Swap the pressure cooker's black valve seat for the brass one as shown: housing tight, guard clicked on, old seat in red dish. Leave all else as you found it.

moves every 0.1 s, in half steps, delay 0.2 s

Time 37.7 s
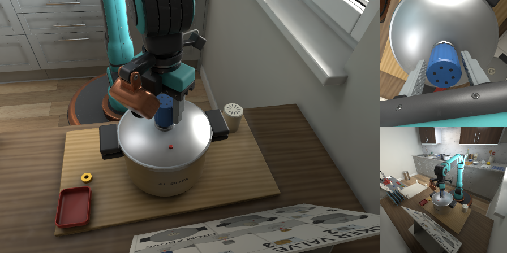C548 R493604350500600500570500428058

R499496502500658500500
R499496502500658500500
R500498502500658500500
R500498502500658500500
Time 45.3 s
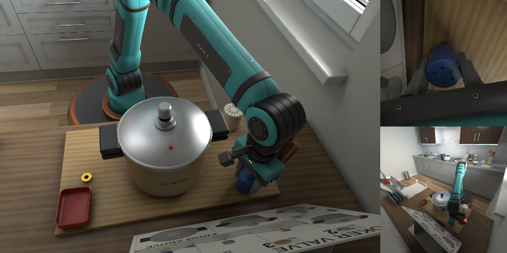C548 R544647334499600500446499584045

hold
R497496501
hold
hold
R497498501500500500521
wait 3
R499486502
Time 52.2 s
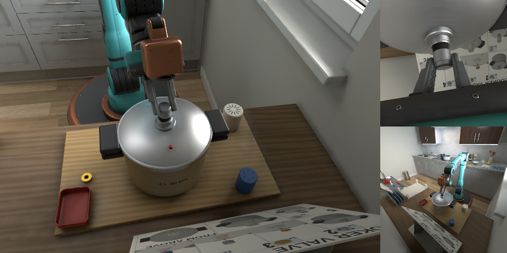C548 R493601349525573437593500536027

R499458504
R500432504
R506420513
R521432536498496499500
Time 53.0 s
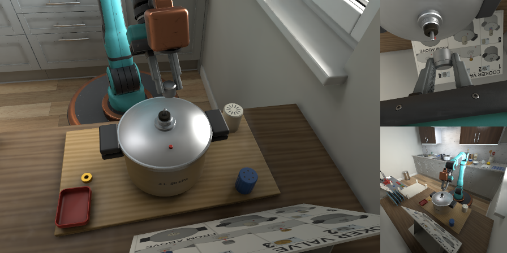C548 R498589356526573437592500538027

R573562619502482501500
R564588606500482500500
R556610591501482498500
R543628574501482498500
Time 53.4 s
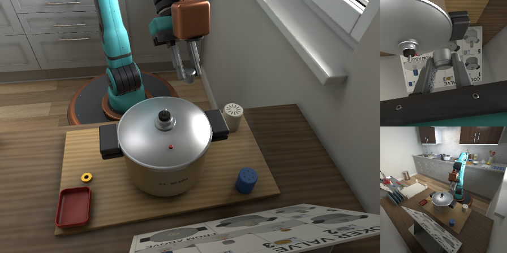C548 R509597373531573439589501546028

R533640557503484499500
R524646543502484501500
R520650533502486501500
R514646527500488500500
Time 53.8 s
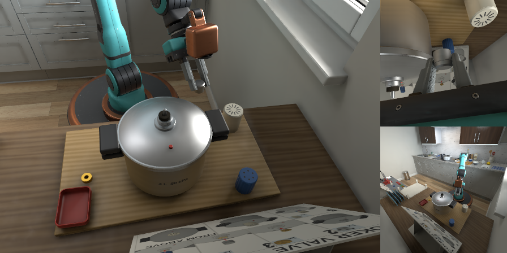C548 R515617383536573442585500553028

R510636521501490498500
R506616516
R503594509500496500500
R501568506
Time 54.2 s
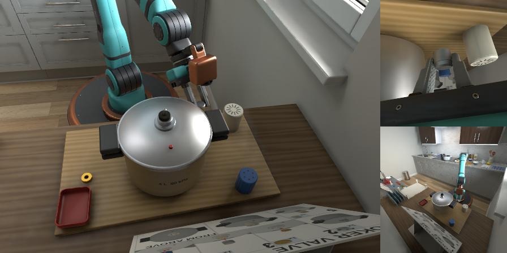C548 R517641386540573445581500558028

R499546504
hold
hold
hold
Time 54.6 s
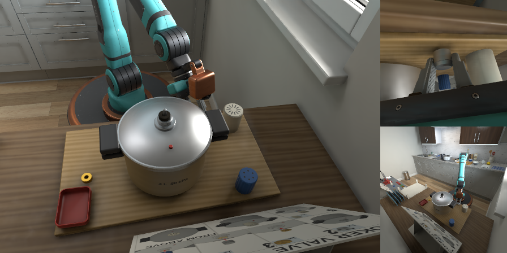C548 R517648387540573445581500559028

hold
R500500500500500500521
hold
hold
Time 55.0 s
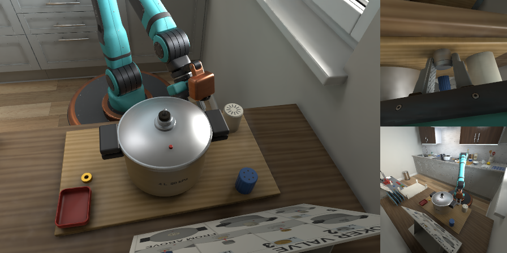C548 R517648387540573445581500559038

R499498502
R498488503
R494474508
R492446511
R487414515
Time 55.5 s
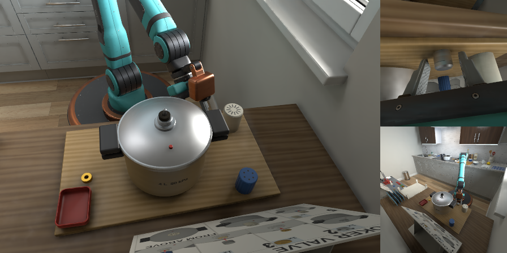C548 R517648387540573445581500559049

R488384513500504500500
R489366509498508499500
R488356499498512499503
R487354491497514498500
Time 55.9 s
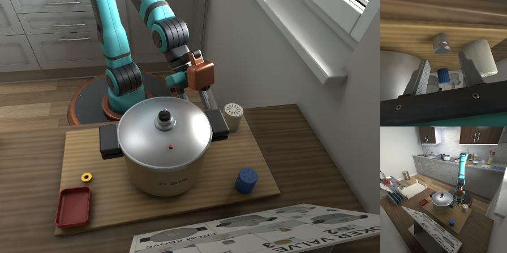C548 R515633389539573444582500558049

R480358477497514498500
R471364460497516498500
R460376440497516498500
R449394418497518498500
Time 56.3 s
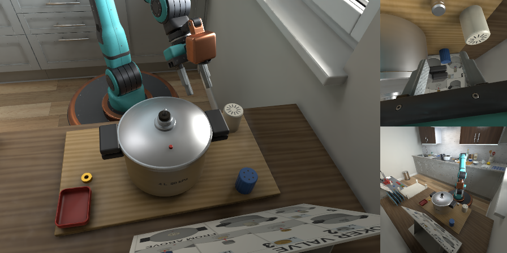C548 R513612386536572441586500552052

R438418403496518500500
R430440389496516500500
R428462382497516501500
R427478380498514499500
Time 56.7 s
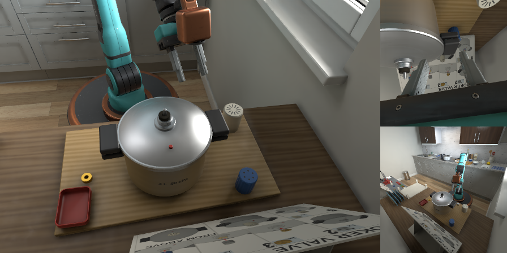C548 R505598373531571437590500544052

R435488393498512499500
R446494413496510498500
R463498443
R478498469
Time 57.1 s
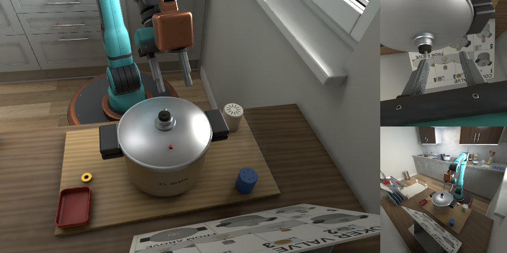C548 R496595357527571435592500538052

R490498487
hold
hold
hold
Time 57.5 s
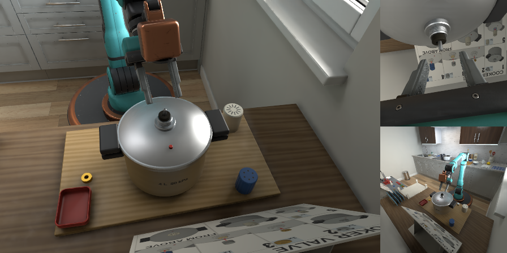C548 R492595351526570433593500536052

R501510498
R502524494
R504540491
R504546489
R503540493
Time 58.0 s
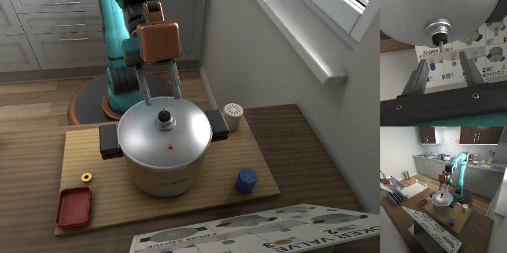C548 R493597351526570433593500536052

R502530494
R501518498
hold
hold
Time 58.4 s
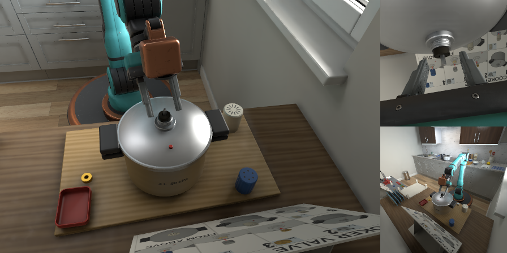C548 R493604349526570433593500536052

R499498502500500500460
R499498502500500500460
R499498502500500500461
hold
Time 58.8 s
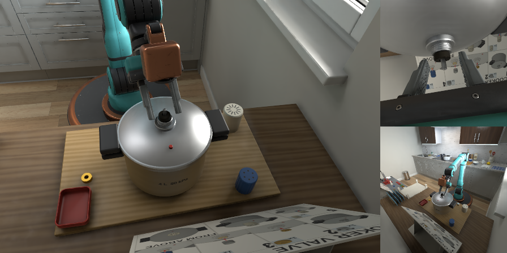C548 R493604349526570433593500536028

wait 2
R499480502
R499462502
R497434501
R494422500
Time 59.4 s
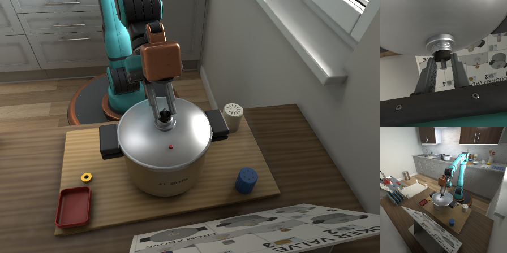C548 R493602349526570433593500536025

R476434489
R456456474500502500500
R428484455
R405504440500504500500
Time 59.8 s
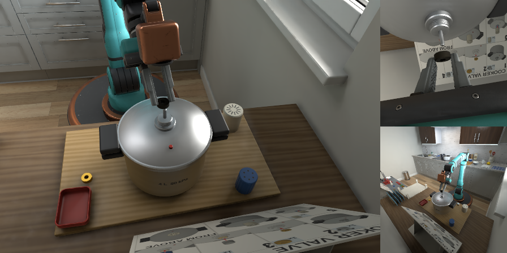C548 R491593348526570433593500536025

R388514429
R379520424
R377526424499504502500
R377536424499506502500
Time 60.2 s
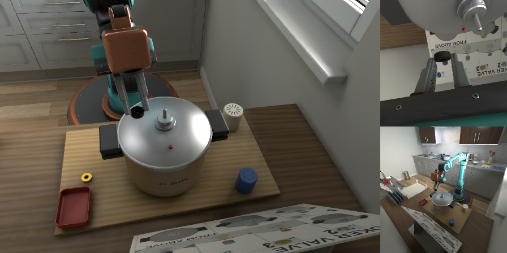C548 R476594338525570433594499535025

R384550427
R390566432
R403586438498504499500
R413602446498506499500
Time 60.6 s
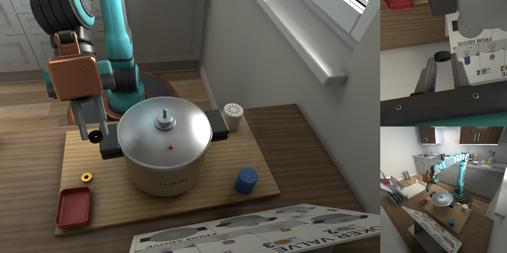C548 R458601326524570433594500533025

R430618457
R444626466
R461632477499504502500
R473630485
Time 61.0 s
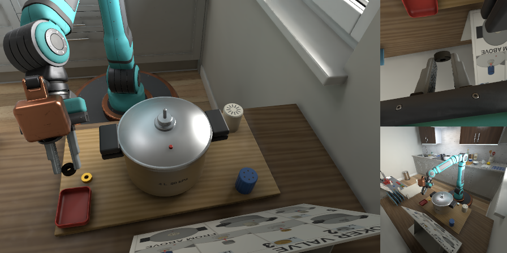C548 R445620317523570432595500531025

R485610493
R492584498500502500500
R497550501
hold
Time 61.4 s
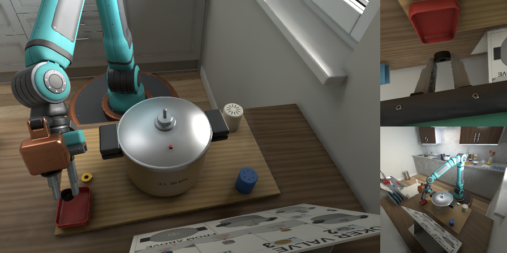C548 R443636316521570432595500530025

hold
hold
hold
R499498502
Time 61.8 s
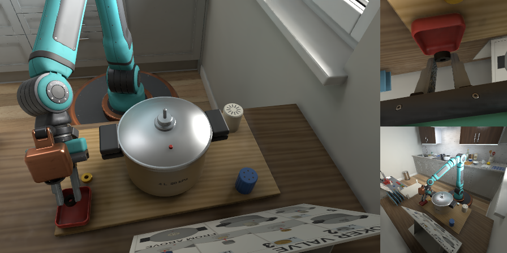C548 R443640316521570432596500529025

hold
R499504502
R501516502
R501528502
R501538502
R501536503
R501530502
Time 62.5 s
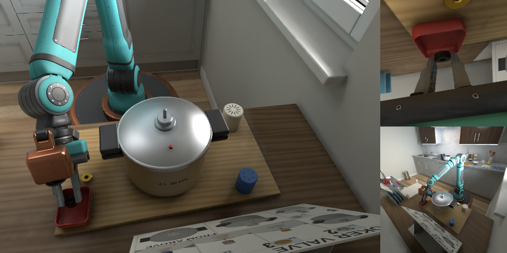C548 R443643316521570432596500530025

R501520503
hold
hold
hold
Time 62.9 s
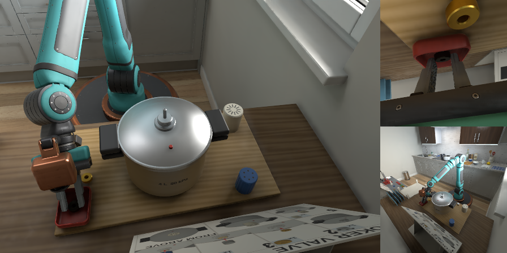C548 R443648316521570432596500530025

hold
R499498502500500500510
R499498502500500500507
hold
hold
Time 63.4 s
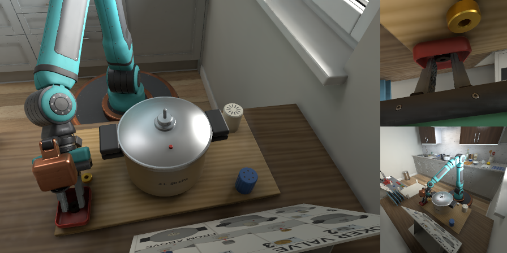C548 R443648315521570432596500529032

R501488503
R501474503
R502456507
R502436515
R501434536500498500500
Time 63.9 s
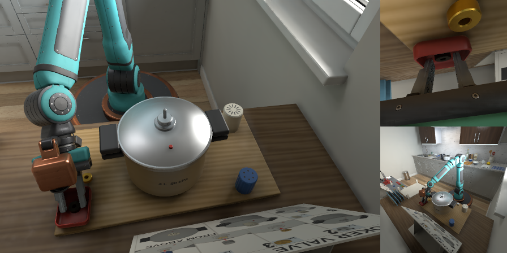C548 R443646315521570432596500529032

R503446566500494500500
R503472591500492500510
R504500606499490502500
R505518601501492503500
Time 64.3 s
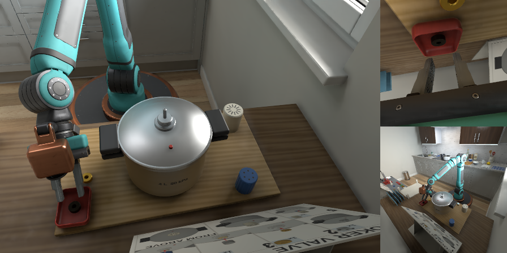C548 R443638321522570432595500531032

R506526580502492501500
R504522554
hold
hold
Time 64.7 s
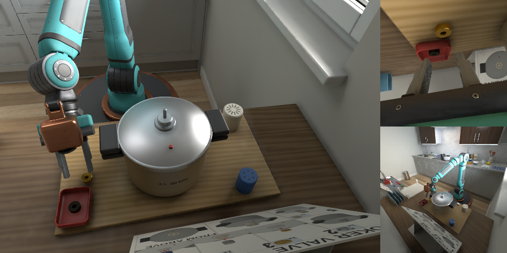C548 R443640335525570433594500535042

R500500506
R500498504
hold
hold
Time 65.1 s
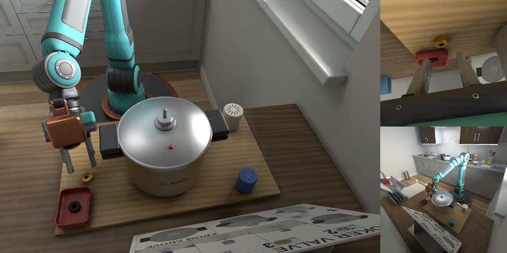C548 R444641338526570434593500536042

hold
R503508499500498500500
R504520495500496500500
R505532491500494500500
R506538490
R506534491499496502500
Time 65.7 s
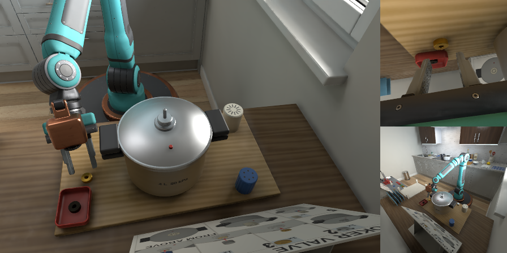C548 R444644337527570434593500538042

R505524493
R502512496
R501504498498498499500
hold
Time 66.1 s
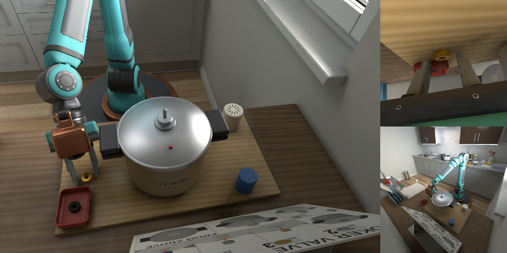C548 R445649335527570434592501539042

R501498503500500500460
R501498503500500500500
hold
hold
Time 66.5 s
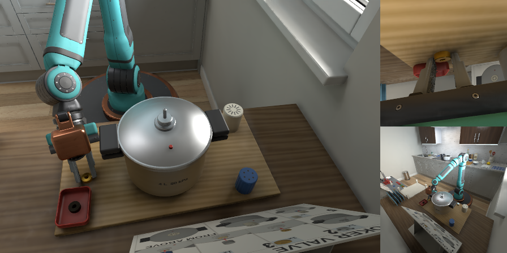C548 R445649335528570434592500539025

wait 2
R496480500
R489458500
R486420498
R485390500
R490366502
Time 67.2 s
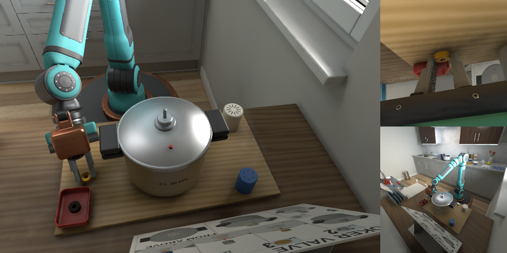C548 R444644335528570434592500539025

R499352506500502500500
R509346508
R522346509
R539350514
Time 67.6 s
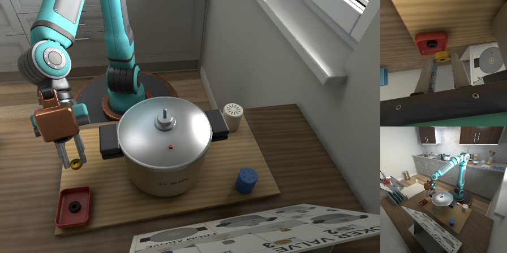C548 R443627335528570435592500539025

R557360519498502499500
R582376526
R604396532498502499500
R624422535500502500500
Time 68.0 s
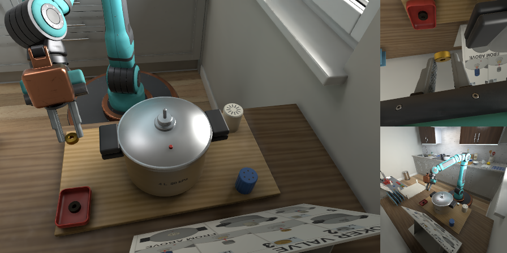C548 R449605337527570434592500538025

R637446540500502500500
R643466542
R645484542
R639494539
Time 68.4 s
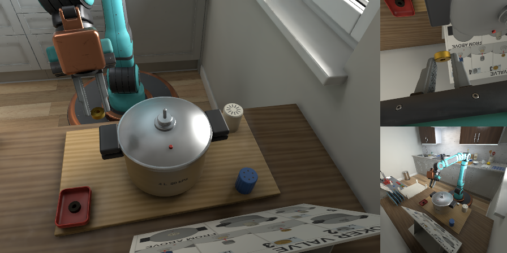C548 R467593342526570434593501537025

R627502537
R596514529
R563524520
R532524510
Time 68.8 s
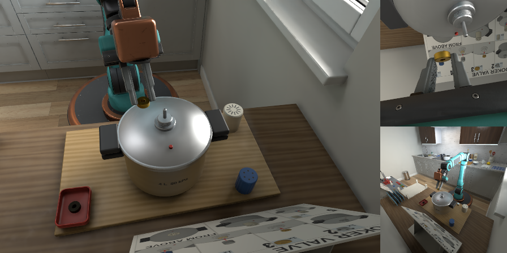C548 R489593348525570433593501536025

R515516506500500500500
hold
hold
hold
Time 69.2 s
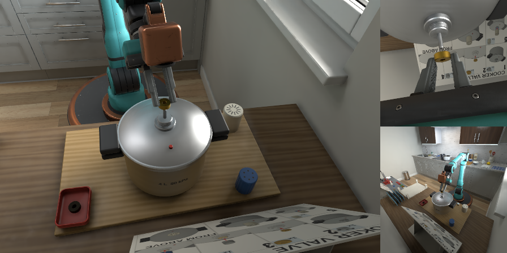C548 R494596349526570434593501536025

hold
R497502501
R498510499
R498516499
R498520499
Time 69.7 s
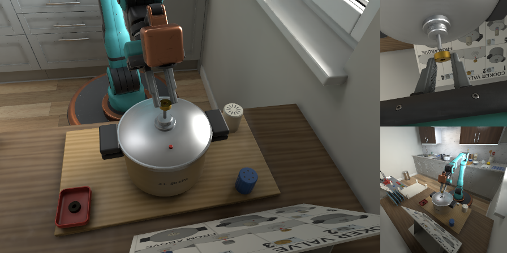C548 R494597349525570434593501536025

R499526502
R499532502
R500536500
R500528500
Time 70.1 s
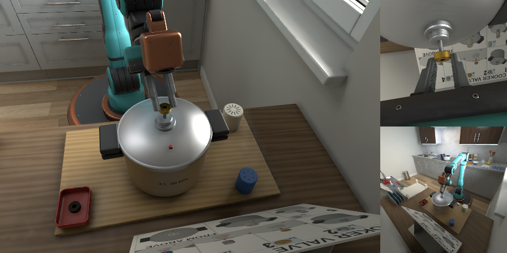C548 R493601349525570434593501536025

R500518500
hold
hold
hold
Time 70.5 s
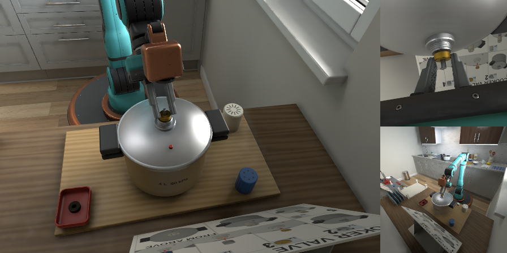C548 R493604349525570434593501536025

R500500500500500500522
hold
R499498502
hold
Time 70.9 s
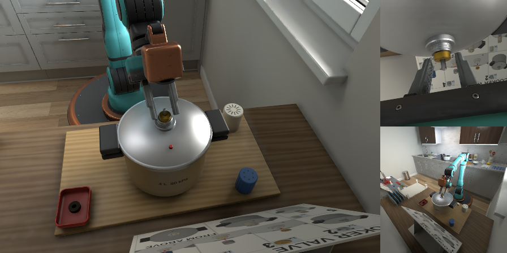C548 R494605348525570434593501536047

R498494506
R493484517
R491474533
R498462561
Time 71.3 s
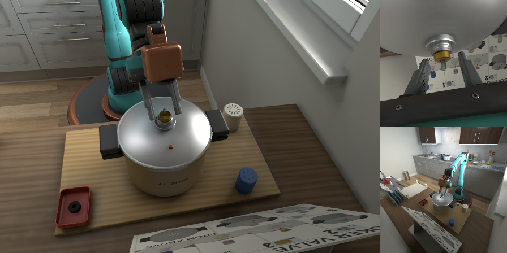C548 R493604349525570434593501536047

R512460586500496500500
R538472607500492500500
R560490620502488501506
R576514626502484501500
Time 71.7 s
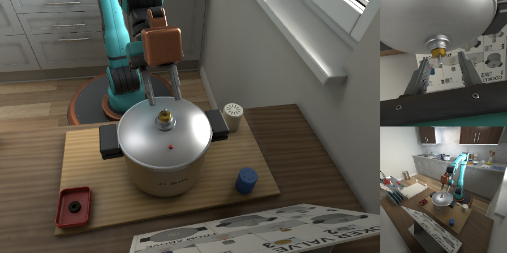C548 R494599359526570434593501538047

R582534626502482501500
R578564616504480502500
R571588602504480500500
R557614578504480500500
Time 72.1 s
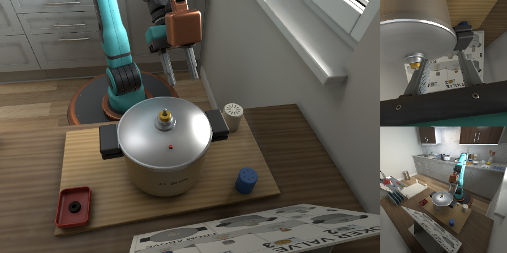C548 R506603378531571437589501545053

R544632558504480500500
R530644536504482500500
R520644521504484500500
R510622511503488499500
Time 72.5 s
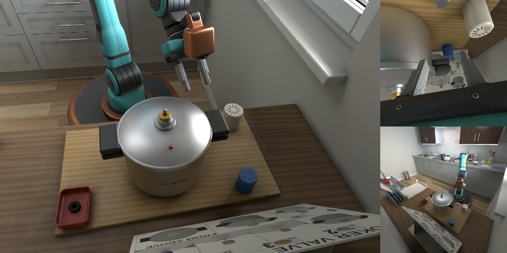C548 R514624388537573442584501555053

R504592508503490499500
R501556506
R500528503
hold
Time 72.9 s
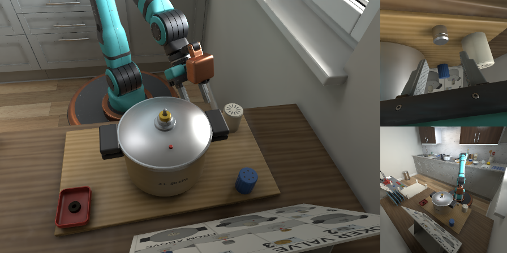C548 R515639389540573445581500559053

hold
hold
R501510498
R504524495
R507538490
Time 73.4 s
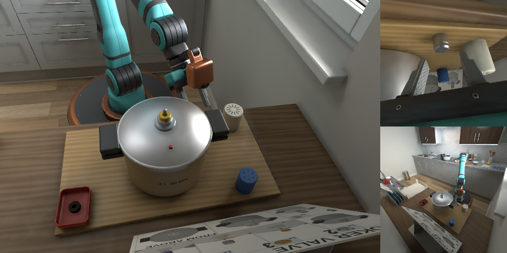C548 R516640389540573445581500559053

R508546489
R507540490
R505532494
hold
